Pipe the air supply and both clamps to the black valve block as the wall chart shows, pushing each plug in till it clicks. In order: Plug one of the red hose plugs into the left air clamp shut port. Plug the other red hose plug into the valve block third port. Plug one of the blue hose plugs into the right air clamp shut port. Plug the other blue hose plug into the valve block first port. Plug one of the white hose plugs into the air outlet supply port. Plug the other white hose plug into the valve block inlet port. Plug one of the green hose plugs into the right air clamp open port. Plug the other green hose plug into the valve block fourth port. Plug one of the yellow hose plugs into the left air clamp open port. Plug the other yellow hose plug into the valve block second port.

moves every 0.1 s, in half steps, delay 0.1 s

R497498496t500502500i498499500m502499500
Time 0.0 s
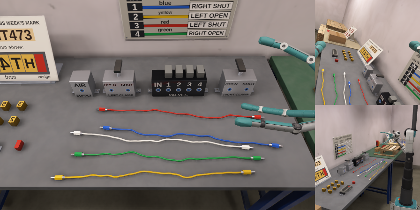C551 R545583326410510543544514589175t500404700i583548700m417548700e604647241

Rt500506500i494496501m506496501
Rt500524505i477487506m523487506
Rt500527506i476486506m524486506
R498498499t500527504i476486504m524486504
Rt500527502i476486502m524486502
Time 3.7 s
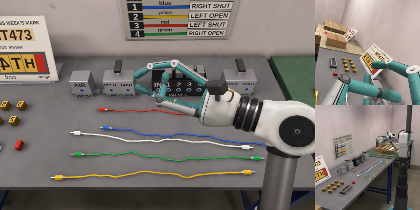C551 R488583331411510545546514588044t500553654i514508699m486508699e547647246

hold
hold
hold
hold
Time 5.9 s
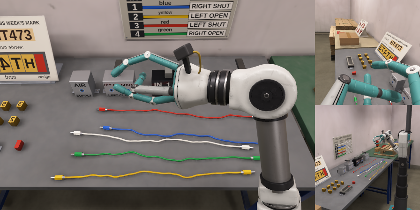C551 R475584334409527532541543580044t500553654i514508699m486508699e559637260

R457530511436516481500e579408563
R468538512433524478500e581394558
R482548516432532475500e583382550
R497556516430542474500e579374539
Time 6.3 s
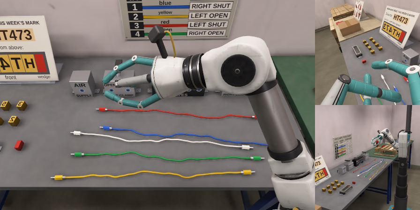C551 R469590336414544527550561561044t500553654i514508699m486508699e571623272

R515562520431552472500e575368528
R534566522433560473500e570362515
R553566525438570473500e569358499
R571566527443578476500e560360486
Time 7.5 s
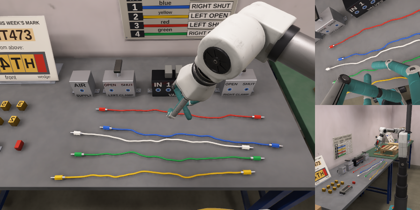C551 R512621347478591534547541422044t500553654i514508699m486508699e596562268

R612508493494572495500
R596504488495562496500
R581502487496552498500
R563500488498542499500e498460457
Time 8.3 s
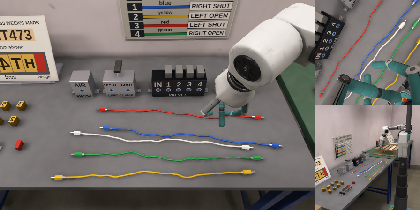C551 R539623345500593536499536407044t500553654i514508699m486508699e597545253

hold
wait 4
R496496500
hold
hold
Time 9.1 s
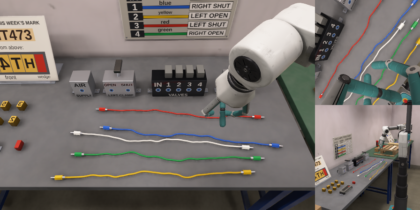C551 R539623345500593536499536407044t500553654i514508699m486508699e597545253

R496498498
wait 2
R496520498
R494544499500496500500
R480570506500482500500
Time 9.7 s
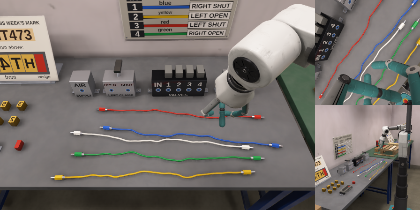C551 R539623345501593536499536407044t500553654i514508699m486508699e597545253

R464582516500468500500
R443580528500458500500
R428570537500454500500
R413552545502452501500
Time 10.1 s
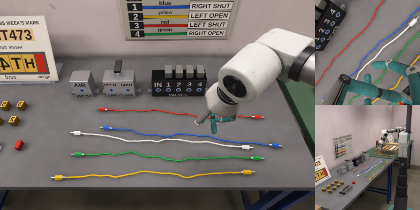C551 R533637348494593535515536408044t500553654i514508699m486508699e598551258

R404534550502452501500
R394516557502452501500
R386506559502452501500
R381500561502452501500
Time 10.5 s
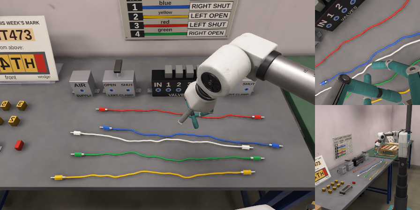C551 R520643355486593533536536414044t500553654i514508699m486508699e595568272

R380498563502452501500
R380496563503454499500
R379496565503454499500
R377496564502456501500
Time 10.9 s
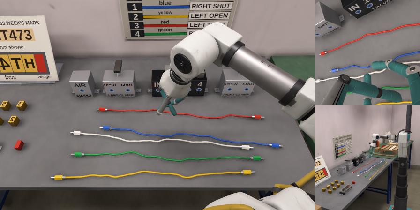C551 R499643367476593528559537428044t500553654i514508699m486508699e585584289

R377498564502456501500
R380502563502454501500
R383508562502454501500
R389530558502454501500
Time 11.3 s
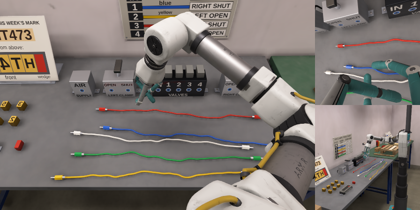C551 R479644378470593521575537445044t500553654i514508699m486508699e570594306

R395552555502456501500
R406576549502458501500
R415592544504460502500
R424602540504460502500
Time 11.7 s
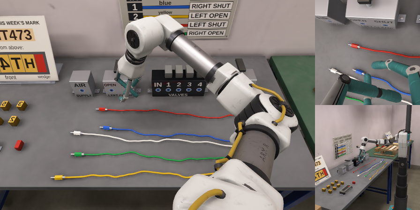C551 R462652386465593513586537465044t500553654i514508699m486508699e555599317

R432604537504460502500
R444590531502464501500
R454570523502468501500
R466544515502476501500
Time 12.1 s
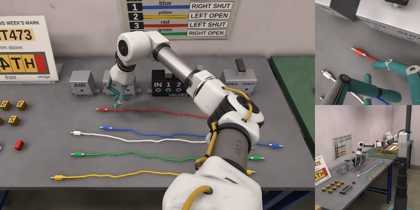C551 R452669392462592505591538485044t500553654i514508699m486508699e541605322

R475526511502484501500
hold
hold
hold
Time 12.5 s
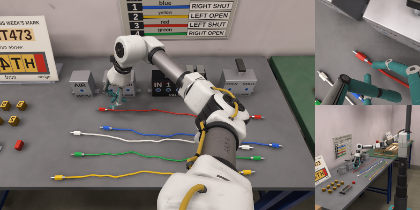C551 R448673394461592502592539493044t500553654i514508699m486508699e535607324

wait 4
R501498498
hold
hold
hold
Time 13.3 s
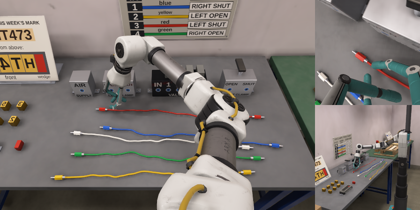C551 R448673394461592502592539494044t500553654i514508699m486508699e534607324

R488516497
R479532497500502500500
R470548497
R470548499
R472538498
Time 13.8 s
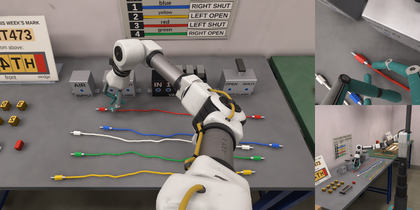C551 R446678394461592502592539493044t500553654i514508699m486508699e532608324

R477526498
R481514498
R487508499
hold
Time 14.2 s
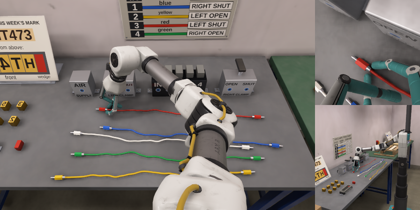C551 R442683394461592502592539493044t500553654i514508699m486508699e528610324

hold
R496502498i501500501m500500501
Ri501500502
Rm500501502
Ri502501502
Ri483491495m517491495
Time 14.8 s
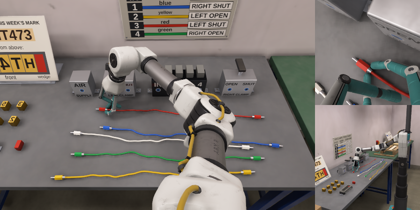C551 R442683394461592503592539493042t500553654i512507700m487507700e528610325

Rm518491495
Ri486493496m513494496
Ri488500497m512500497
Rm512501497
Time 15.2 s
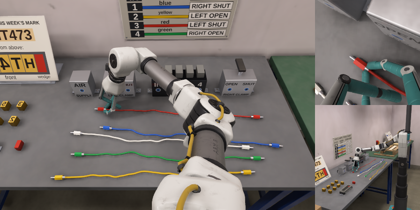C551 R442684394461592503592539493034t500553654i509501699m492501699e528611325

hold
hold
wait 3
R501480498501504498500
R504460497501510498500
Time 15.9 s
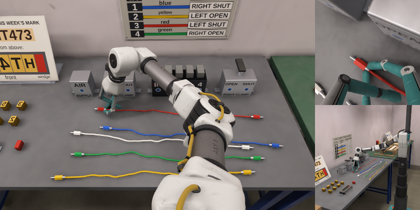C551 R441684394461592503592539493034t500553654i509502700m492502700e528611325

R506442496500522500500
R511436494500534500500
R519442493500542500500
R523450493500546500500
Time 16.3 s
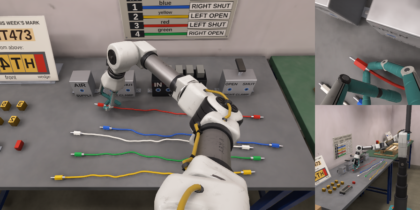C551 R443676394462592508590539481034t500553654i509502700m492502700e531609325

R527464490500548500500
R529476489500548500500
R530488488500548500500
R530492488500548500500
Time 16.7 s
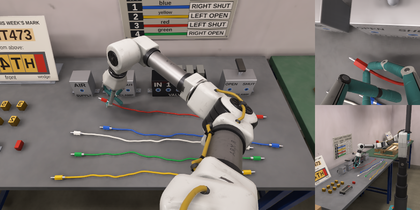C551 R447671394465592516584539461034t500553654i509502700m492503700e539607322

R529496485500548500500
R529496485500548500500
R525498485500548500500
R523498489500548500500
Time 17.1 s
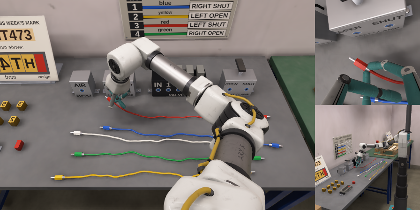C551 R453670393471592526568539438034t500553654i509502700m492503700e544608319

R515498492500548500500
R513498495501548498500
R511500501501550498500
R514504504501550498500
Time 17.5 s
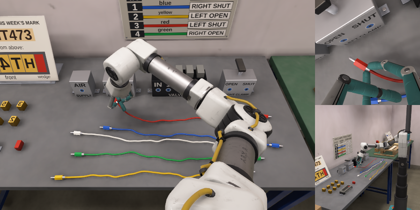C551 R457670392479592533549539422034t500553654i509502700m492503700e545608318

R520510509500550500500
R525514514500548500500
R527518517500548500500
R527518517501548498500
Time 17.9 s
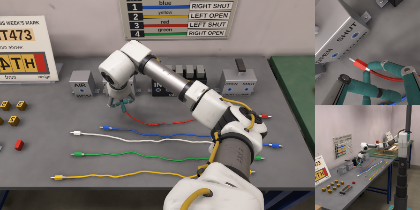C551 R461672394489592537526539412034t500553654i509502700m492503700e543610318

R521516516501542498500
R515512511501536498500
R509506509500526500500
R504504506500518500500
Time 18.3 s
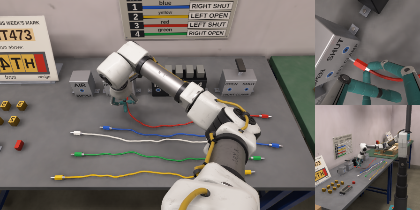C551 R465675397498592539506539408034t500553654i509502700m492503700e541612318

R500500504500512500500
hold
hold
hold
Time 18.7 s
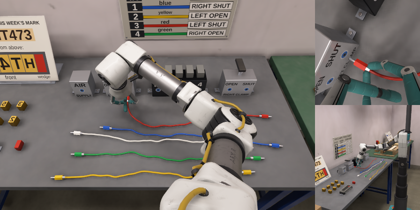C551 R466676398500592539499539408034t500553654i509502700m492503700e539612319

hold
R499494506
R500492513
R500492518
R500494518
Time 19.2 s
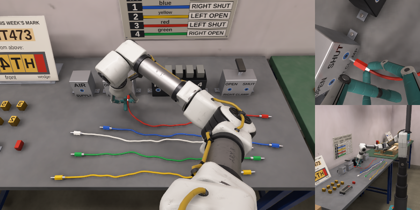C551 R466675399500592539499539408034t500553654i509502700m492503700e538612319

R500496515
R497496512
R496496509
R494494508
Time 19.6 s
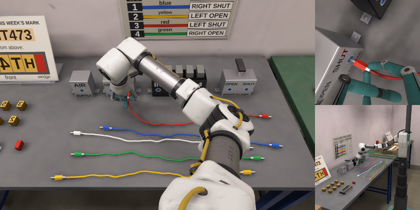C551 R466675402500592538499538408035t500553654i509503700m492503700e537611320

R494492508
R493490510
R494490517
R496488522
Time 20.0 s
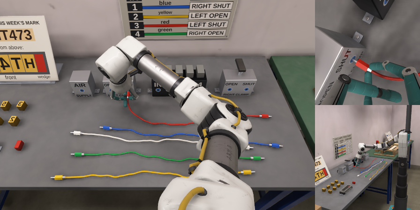C551 R465674403500592538499538408036t500553654i509505700m492506700e536611321

R498488528
R498488532
R500490533
R499490535
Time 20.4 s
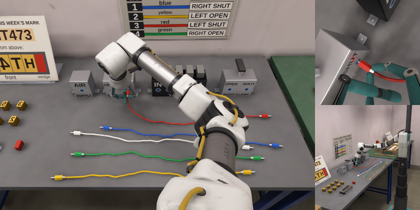C551 R465673406500593538499538407041t500553654i509510701m492511701e534610323

R501490536
R501490536
hold
R501496522504500500500
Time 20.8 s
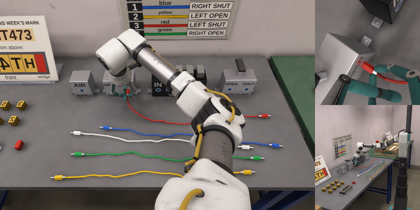C551 R465672409500593537499537407049t500553654i509518701m492518701e532609324

R500500504
R501506487
R500512476
R500512471
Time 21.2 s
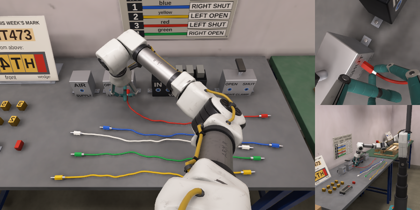C551 R465673408500593538499538407044t500553654i509514701m492514701e533609324

R499510473
R499506478i487496496m512496496
R500502482i488501497m512501497
Rm512504497
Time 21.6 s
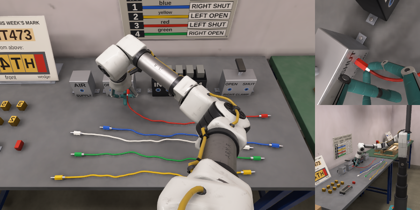C551 R465674405500592539499539408034t500553654i508503700m491503700e535610322

hold
R498500490
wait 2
Ri507504500m493504500
Ri511506500m489506500
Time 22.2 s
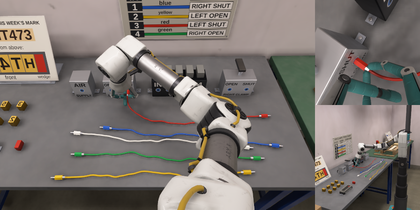C551 R465674405500592539499539408034t500553654i508503700m491503700e536611321

Ri513507500m487507500
Ri504502500m497502500
Ri497499500m504499500
Ri494498500m506498500
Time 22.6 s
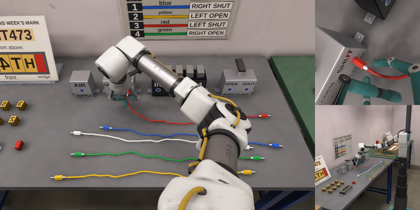C551 R465675404500592539499539408052t500553654i519509700m480510700e536611321

hold
hold
Rm501500500
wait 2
R497478496500504500500
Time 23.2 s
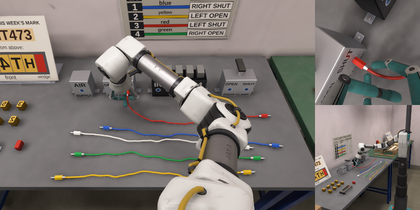C551 R465675404500592539499539408043t500553654i514507700m486508700e536611321

R498458495500510500500
R501440489500522500500
R505436485500534500500
R516444479500544500500
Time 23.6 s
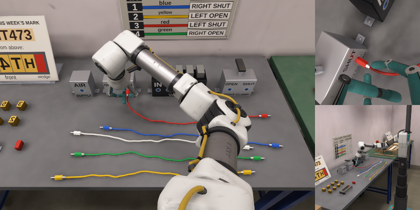C551 R465669403503592539493539408043t500553654i514507700m486508700e536609322

R533454476500550500500
R559466472500552500500e525478503
R583478473501552498500e549466499
R606488472499548497500e568460492
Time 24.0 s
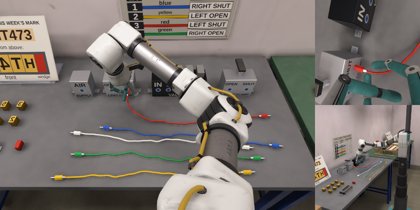C551 R472662400513592537468539413043t500553654i514507700m486508700e536607323

R621494473498544499500e576468478
R630496477498542499500
R635496479500538500500
R636498482500534500500
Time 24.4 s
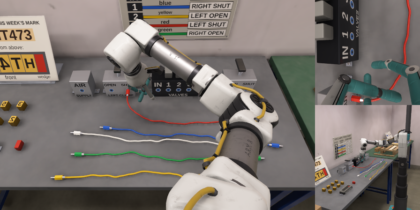C551 R492661395521592532448539424043t500553654i514507700m486508700e547602321

R638498483500532500500
R636498484498530499500
R637496485498530499500
R637496486498530499500
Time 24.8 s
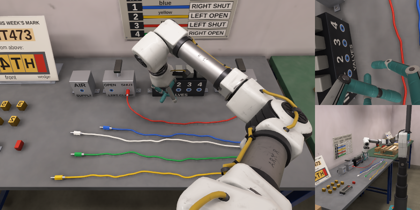C551 R515661393527592528436539434043t500553654i514507700m486508700e560599313

R639496485500528500500
R637496486501528498500
R639498485501528498500
R637498486500530500500
